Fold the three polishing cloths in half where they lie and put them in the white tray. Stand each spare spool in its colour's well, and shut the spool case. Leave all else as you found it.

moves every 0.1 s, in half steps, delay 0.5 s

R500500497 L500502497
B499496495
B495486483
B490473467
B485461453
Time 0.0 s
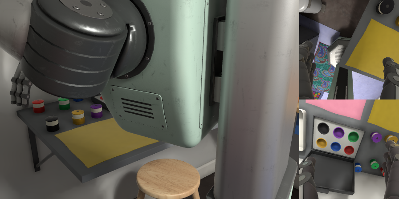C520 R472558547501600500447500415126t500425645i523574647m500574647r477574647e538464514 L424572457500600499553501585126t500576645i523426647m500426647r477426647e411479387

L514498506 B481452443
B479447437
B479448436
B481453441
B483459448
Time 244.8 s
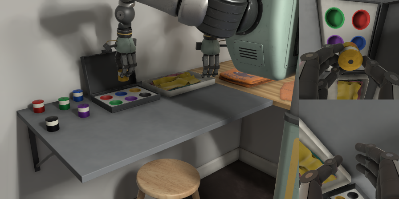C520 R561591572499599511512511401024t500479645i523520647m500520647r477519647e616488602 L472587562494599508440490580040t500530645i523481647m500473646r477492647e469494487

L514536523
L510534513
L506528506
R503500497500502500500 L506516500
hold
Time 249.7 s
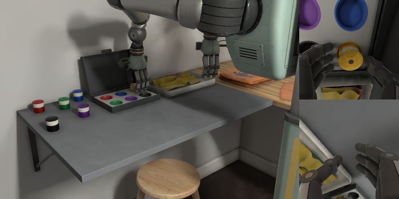C520 R561591572499599511512511401024t500479645i523520647m500520647r477519647e616488602 L483609583494599509441489580059t500539645i523463647m500462647r477463647e479508508

L489448477504480499500
L478448468504476499500
L471450461504474499500
L459456454504470499500
L449464446504468499500e477476447
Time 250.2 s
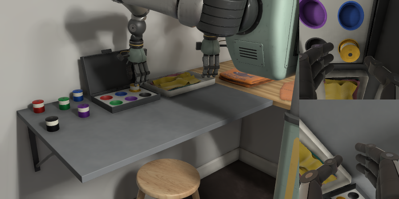C520 R561591572499599511512511401024t500479645i523520647m500520647r477519647e616488602 L482600581494599509439489578059t500539645i523463647m500462647r477463647e478503506

L441472443506468497500e480472444
L436480445506468497500e480486444
L431486444506466497500e479502446
L425490444507464499500
L424494446506464500500
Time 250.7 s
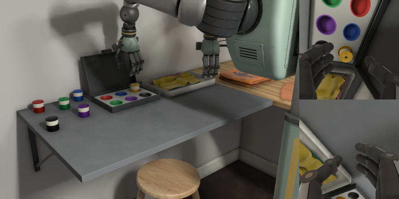C520 R561591572499599511512511401024t500479645i523520647m500520647r477519647e616488602 L474586572492599512421487560059t500539645i523463647m500462647r477463647e472497494

L418498446504464499500
L418502451506464497500
L416506453507464499500
L418506457507464499500e493514481
L416508458506464500500e496510490
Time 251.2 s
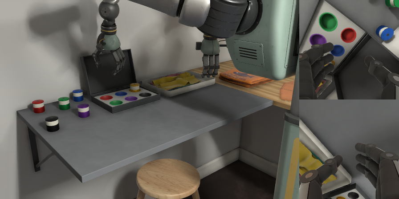C520 R561591572499599511512511401024t500479645i523520647m500520647r477519647e616488602 L454582557490598515406486531059t500539645i523463647m500462647r477463647e465494475

L419510464506466500500e497512497
L419514467507466499500
L422516470507466499500
L426518474506468500500
L431520480504472499500
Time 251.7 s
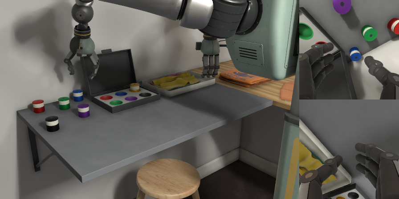C520 R561591572499599511511511401024t500479645i523520647m500520647r477519647e616488602 L431583544487598517401487496059t500539645i523463647m500462647r477463647e461498462

L435524481504472499500
L441526487504474502500
L449526493504476502500
L458528496503478500500
L469530499503482500500
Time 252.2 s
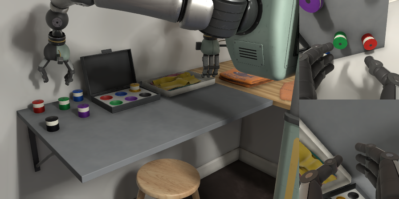C520 R561591572499599511512511401024t500479645i523520647m500520647r477519647e616488602 L408587536483597517407490465059t500539645i523463647m500462647r477463647e460502460

L479530504503486500500
L487526504503488500500
L497514503
L503504500
hold
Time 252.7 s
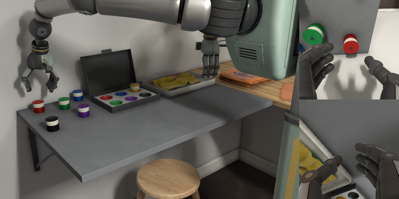C520 R561591572499599511512511401024t500479645i523520647m500520647r477519647e616488602 L393594534480597517417492445059t500539645i523463647m500463647r477463647e460508469

hold
hold
hold
L507498496
hold
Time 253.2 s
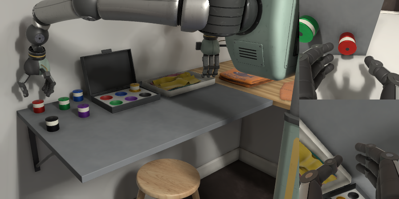C520 R561591572499599511512511401024t500479645i523520647m500520647r477519647e616488602 L390598535479596517421493439059t500539645i523463647m500463647r477463647e461513474

L507500496
hold
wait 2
L507508499
L506516500
L506526500
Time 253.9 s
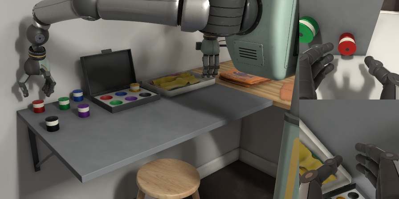C520 R561591572499599511512511401024t500479645i523520647m500520647r477519647e616488602 L390598535479596517421493439059t500539645i523463647m500463647r477463647e461513474

L506530500
L506532500
L506532500
L506528500
L506520500
L507510499
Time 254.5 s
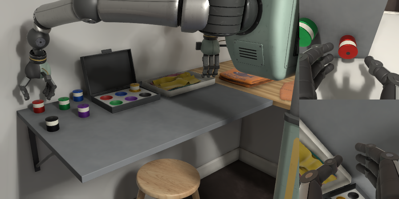C520 R561591572499599511512511401024t500479645i523520647m500520647r477519647e616488602 L390602535479596517421493439059t500539645i523463647m500463647r477463647e461514475

L506502497
hold
hold
Lt500498500i500502500m500502500r500502500
Lt500495500i500505500m500505500r500505500
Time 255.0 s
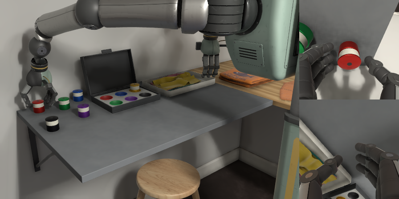C520 R561591572499599511512511401024t500479645i523520647m500520647r477519647e616488602 L390610536479596517421493439059t500539645i523463647m500463647r477463647e462519477

Lm500505500
Lt500495500i500505500m500505500r500505500
Lt500494500i500505500m500505500r500505500
Lt500494500i500505500m500505500r500505500
Lt500494500i500505500m500505500r500505500
Lt500494500i500505500m500505500r500505500
Lt500499500i500505500m500501500r500505500
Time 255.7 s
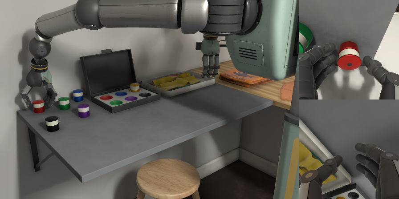C520 R561591572499599511512511401024t500479645i523520647m500520647r477519647e616488602 L390610536479596517421493439051t500535645i523467647m500467647r477467647e462519477

Li500505500r500505500
Li500505500r500505500
Lt500500499i500505500r500505500
Li500505500r500505500
Li500505500r500505500
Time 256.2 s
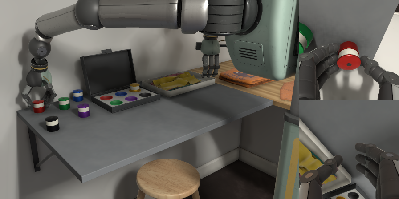C520 R561591572499599511512511401024t500479645i523520647m500520647r477519647e616488602 L390610536479596517421493439041t500530646i523474647m500471647r477474647e462519477

Li500505500r500506500
Li500506500r500500499
Li500501500m500501500r500501500
Lt500494499i500501499m500503499r500503499
Lt500491498i500502498m500505499r500506498
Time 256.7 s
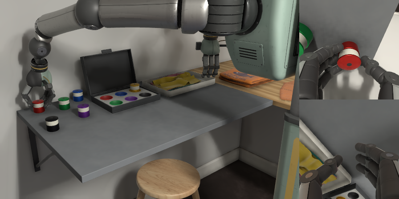C520 R561591572499599511512511401024t500479645i523520647m500520647r477519647e616488602 L390610536479596517421493439042t500531645i523481647m500471647r477481647e462519477

Lr500505498
Li500503499
hold
hold
L507486496
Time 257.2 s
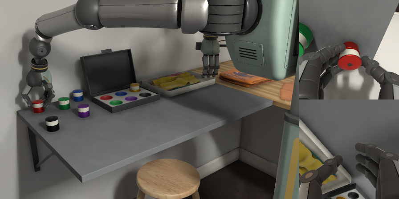C520 R561591572499599511512511401024t500479645i523520647m500520647r477519647e616488602 L390610536479596517421493439041t500531645i523484647m500472647r477483647e462519477

L507470496
L511456497
L517450498
L526442495
L534440495
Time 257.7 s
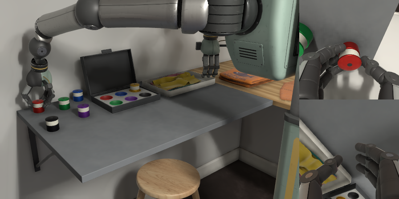C520 R561591572499599511512511401024t500479645i523520647m500520647r477519647e616488602 L390610536479596517421493439040t500530645i523485646m500473647r477483647e462519477

L550440500
L564448503500500497500
L576458508
L586468512t500491498m500505499r500506499e500480486
L592478518t500490498i500503499e502482496
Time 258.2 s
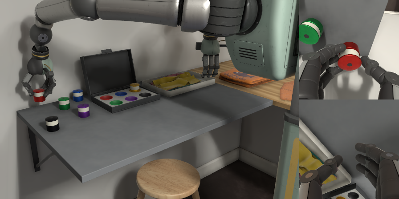C520 R561591572499599511512511401024t500479645i523520647m500520647r477519647e616488602 L393596536479596517421493439040t500530645i523485646m500473647r477483647e461512471

L591488524499500499500
L591498529r500506498
L590502533500500497500t500492498e506484530
L587510536t500493498i500502499r500505498e507484540
R504500499 L584514539t500492498e507494545
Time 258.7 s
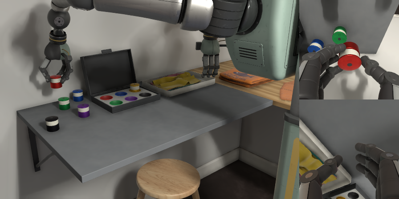C520 R561591572499599511511511401024t500479645i523520647m500520647r477519647e616488602 L412584538480596517421494439040t500530645i523485646m500473647r477483647e460505460

L578522539500500497500e507502551
L570526539
L561532538
L550538532
L536542526
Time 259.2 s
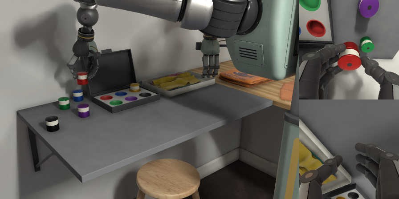C520 R561591572499599511512511401024t500479645i523520647m500520647r477519647e616488602 L436585547481597516421495439040t500530645i523485646m500473647r477483647e461501462

L526544519
L517540512
L508532506
L504516502
hold
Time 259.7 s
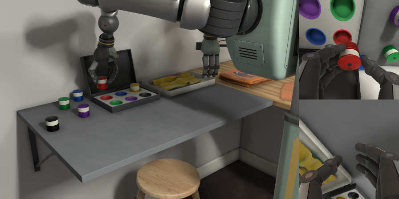C520 R561591572499599511512511401024t500479645i523520647m500520647r477519647e616488602 L451592556482597516421495439040t500530645i523485646m500473647r477483647e462503473

L501500499
L501500499
hold
hold
L501500499
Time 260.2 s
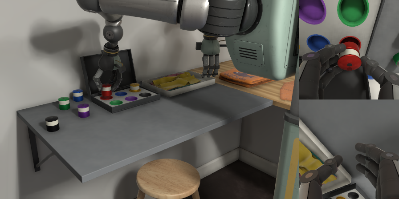C520 R561591572499599511512511401024t500479645i523520647m500520647r477519647e616488602 L454602560482597516421495439040t500530645i523485646m500473647r477483647e463508478

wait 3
L503504497
L503506497
L502510496
L503510497
L503512497
L504512499
L503514500
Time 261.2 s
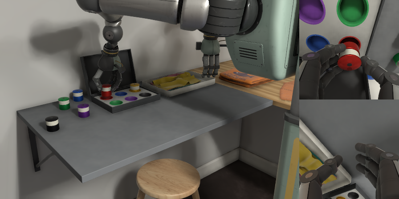C520 R561591572499599511512511401024t500479645i523520647m500520647r477519647e616488602 L454602559482597516421495439040t500530645i523485646m500473647r477483647e463508478

L503514500
L503514497i500501500r500506498
L503512497
L503510500
L503506500
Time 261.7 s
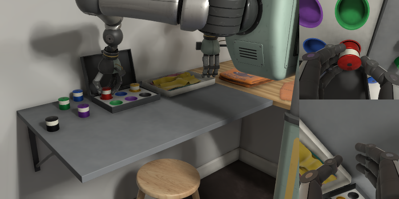C520 R561591572499599511512511401024t500479645i523520647m500520647r477519647e616488602 L454605559482597516421495439040t500530645i523485646m500473647r477483647e462510478

hold
Lt500490498i500502500m500506499
Lr500507498
Li500503500
Lt500492498i500502499m500505499r500505498
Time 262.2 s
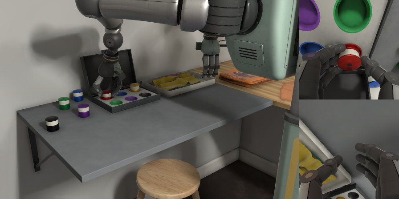C520 R561591572499599511512511401024t500479645i523520647m500520647r477519647e616488602 L454609559482597516421495439040t500530645i523485646m500473647r477483647e462512478

Lt500497500i500501500m500502500r500502500
Lt500501500i500499500m500499500r500499500
hold
Lt500501500i500498500m500499500r500499500
Lt500501500i500498500m500499500r500499500
Lt500503500i500496500m500497500r500497500
Lt500507500i500491500m500494500r500491500
Lt500510500i500485500m500491500r500485500
Li500483500m500492500r500485500
Lt500505500m500495500
Lt500501500i500490500m500499500
Lt500499500i500493500m500501500
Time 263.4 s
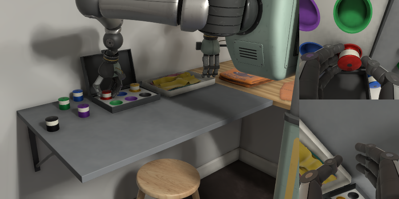C520 R561591572499599511512511401024t500479645i523520647m500520647r477519647e616488602 L454609559482597516421495439046t500533645i523481647m500470647r477480647e462512478

L501498499t500498500
L503486497
L503472497t500498500i500499500
L497458494499502499500i500502500e504474504
L492450491497508500500
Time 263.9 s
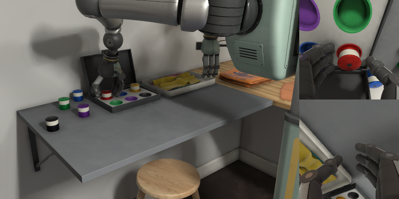C520 R561591572499599511512511401024t500479645i523520647m500520647r477519647e616488602 L454609559482597516421495439062t500541645i523464646m500462647r477464647e462512478

L482444487494518500500
L472444479492526500500
L460448472490530498500
L449456466489534500500
L439470464489534500500
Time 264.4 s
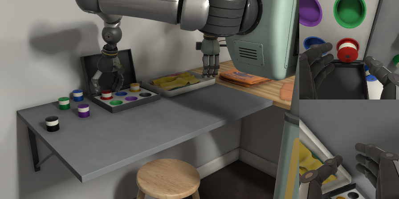C520 R561591572499599511512511401024t500479645i523520647m500520647r477519647e616488602 L453602558483597516420496440059t500539645i523461646m500463647r477464647e462508477

L432484466489534500500
L429500466489534500500
L430512470490534498500e508500531
L436522476490532498500
L441528482490530501500
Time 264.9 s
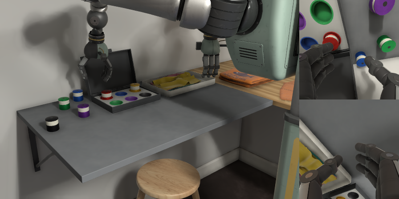C520 R561591572499599511512511401024t500479645i523520647m500520647r477519647e616488602 L442588552487598512407492464059t500539645i523462646m500463647r477464647e462501472

L451536489490528501500
L462536495492524500500
L475530499494518500500
L483524500496514501500
L493514498499508501500
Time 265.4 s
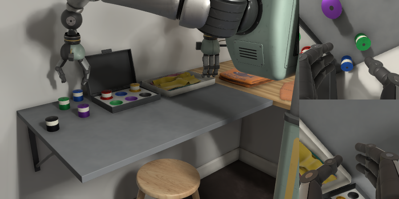C520 R561591572499599511511511401024t500479645i523520647m500520647r477519647e616488602 L425589544492599507401493492059t500539645i523462646m500463647r477464647e463500474

hold
hold
hold
hold
hold
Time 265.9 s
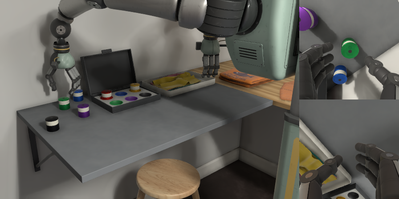C520 R561591572499599511512511401024t500479645i523520647m500520647r477519647e616488602 L413598543493600501401493514059t500539645i523462646m500463647r477464647e466506486

hold
hold
L507502496
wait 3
L503508497
L503516497
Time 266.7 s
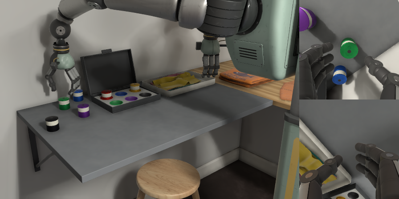C520 R561591572499599511512511401024t500479645i523520647m500520647r477519647e616488602 L413598543493600501401493515059t500539645i523462646m500463647r477464647e466506486

L503526497
L503530497
L503532497e506540524
L503532497e506538524
L504528496
L504520499
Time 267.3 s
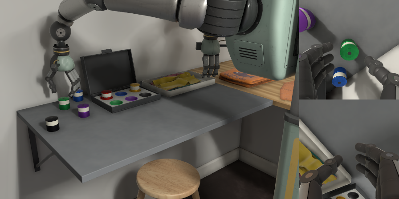C520 R561591572499599511512511401024t500479645i523520647m500520647r477519647e616488602 L413600543493600501401493515059t500539645i523462646m500463647r477464647e466507486

L506512497
hold
hold
hold
hold
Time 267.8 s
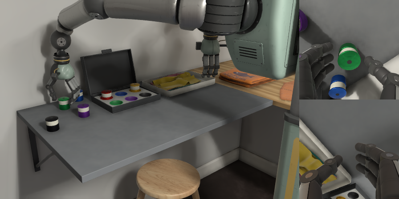C520 R561591572499599511512511401024t500479645i523520647m500520647r477519647e616488602 L413609543493600501401493515059t500539645i523462646m500463647r477464647e466513488

L506498497
hold
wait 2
Lt500496500i500503500m500504500r500504500
Lt500495500i500505500m500505500r500505500
Lt500495500i500505500m500505500r500506500
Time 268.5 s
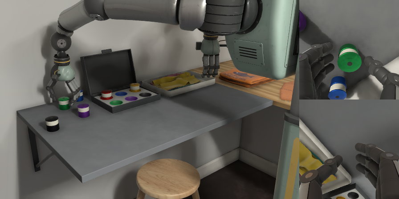C520 R561591572499599511512511401024t500479645i523520647m500520647r477519647e616488602 L413610543493600501401493515059t500539645i523462646m500463647r477464647e466514488

Lt500495500i500505500m500505500r500506500
Lt500495500i500505500m500506500r500506500
Lt500495500i500505500m500506500r500506500
Lt500495500i500505500m500506500r500506500
Lt500498500i500505500m500502500r500506500
Lt500500499i500505500m500501500r500506500
Li500505500m500501499r500506499
Li500505500r500506499
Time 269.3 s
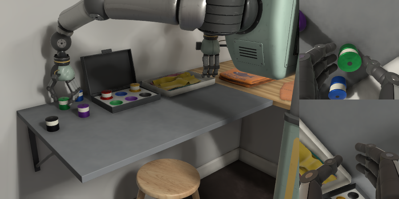C520 R561591572499599511512511401024t500479645i523520647m500520647r477519647e616488602 L413610543493600501401493515047t500534645i523468647m500469647r477470647e466514488

Li500505500r500506499
Lt500500501i500505500r500501500
Li500505500r500499500
Li500505500
Li500505500
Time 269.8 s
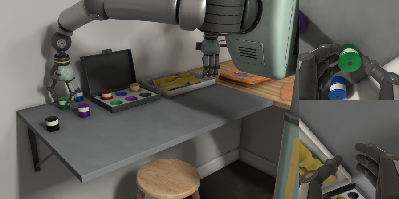C520 R561591572499599511512511401024t500479645i523520647m500520647r477519647e616488602 L413610543493600501401493515042t500531645i523476647m500472647r477480647e466514488

Lt500500499i500505500
Li500505500
Lt500497499i500501500r500501500
Lt500493499i500501499m500502500r500503499
Lt500492499
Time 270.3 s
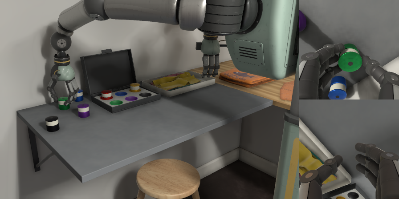C520 R561591572499599511512511401024t500479645i523520647m500520647r477519647e616488602 L413610543493600501401493515042t500533645i523483647m500472646r477482647e466514488

Li500502499m500503500
Lt500493499i500503499m500504499r500503499
Lr500504499
hold
Lt500493498
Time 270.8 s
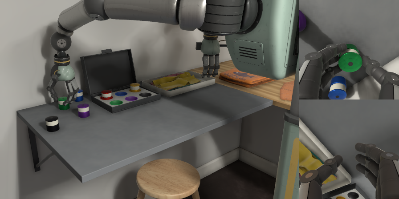C520 R561591572499599511512511401024t500479645i523520647m500520647r477519647e616488602 L413610543493600501401493515041t500532645i523487647m500473646r477482647e466514488

hold
L506492497
L506480497
L509468497
L514458498
L521452496
L530446497
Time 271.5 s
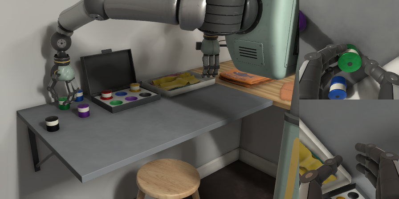C520 R561591572499599511512511401024t500479645i523520647m500520647r477519647e616488602 L413610543493600501401493515040t500530645i523487647m500473646r477482647e466514488

L541446497
L552448497
L562454499499500499500
L572460500
L578472501e504472490
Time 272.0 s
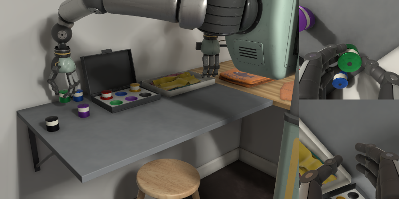C520 R561591572499599511512511401024t500479645i523520647m500520647r477519647e616488602 L415601543493600501401493514040t500530645i523487647m500473646r477482647e465508485

L583480501e507468493
L584490498e506480497
L585500499e503494503
L581512501500500497500e501502507
L578522501
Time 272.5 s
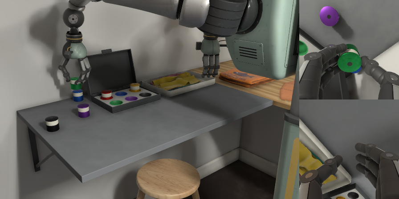C520 R561591572499599511512511401024t500479645i523520647m500520647r477519647e616488602 L429588543493600501401493514040t500530645i523487647m500473646r477482647e464500476

L569532500
L559538499499500499500
L545542498
L533544499
L521540499
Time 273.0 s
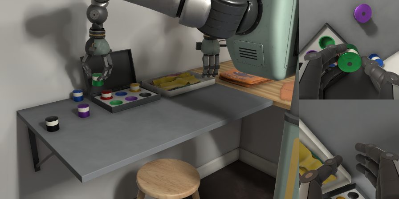C520 R561591572499599511512511401024t500479645i523520647m500520647r477519647e616488602 L450586544494600501401494514040t500530645i523487647m500473646r477482647e464494472

L514534498
L509524497
hold
L501502499
hold
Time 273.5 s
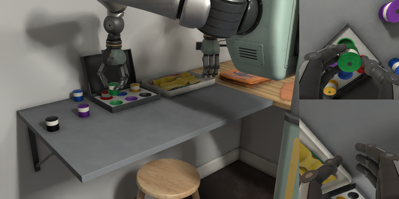C520 R561591572499599511512511401024t500479645i523520647m500520647r477519647e616488602 L464596544494600500401494514040t500530645i523487647m500473646r477482647e463499474

hold
hold
hold
L503500500
L500500500
Lt500494499m500505498r500505498
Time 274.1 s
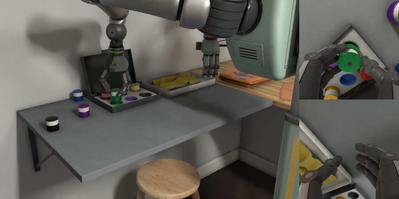C520 R561591572499599511512511401024t500479645i523520647m500520647r477519647e616488602 L465601544495600500401495514040t500530645i523487647m500473646r477482647e463502475

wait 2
L503504500
L504508502
L504510502
L503512500
L503512500
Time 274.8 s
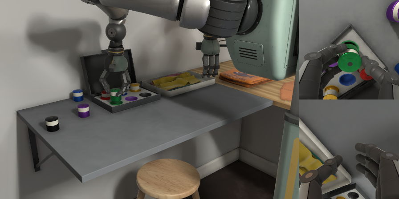C520 R561591572499599511512511401024t500479645i523520647m500520647r477519647e616488602 L465601544495600500401495514040t500530645i523487646m500473646r477482646e463502475

L503512500
L504514499
L503514497
L503514497
L501514499
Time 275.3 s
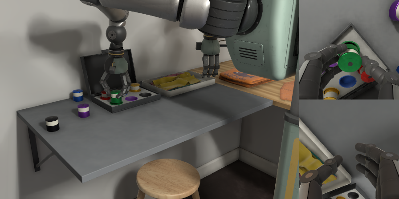C520 R561591572499599511512511401024t500479645i523520647m500520647r477519647e616488602 L465604544495600500401495514040t500530645i523487646m500473646r477482646e463503476

L503510500
L503506500
hold
hold
Lt500495499m500503500r500503499
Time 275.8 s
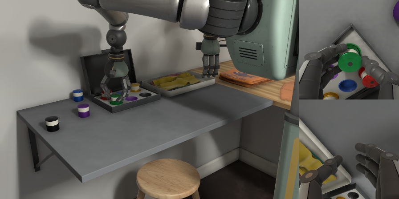C520 R561591572499599511512511401024t500479645i523520647m500520647r477519647e616488602 L465608544495600500401495514040t500530645i523487646m500473646r477482646e463505476

Lt500498500i500501500m500501500r500501500
L501500499t500501500i500499500m500499500r500499500
hold
Lt500501500i500499500m500499500r500499500
Lt500501500i500498500m500499500r500499500
Lt500503500i500496500m500497500r500497500
Lt500507500i500490500m500493500r500490500
Lt500510500i500484500m500490500r500484500
Li500483500m500491500r500486500
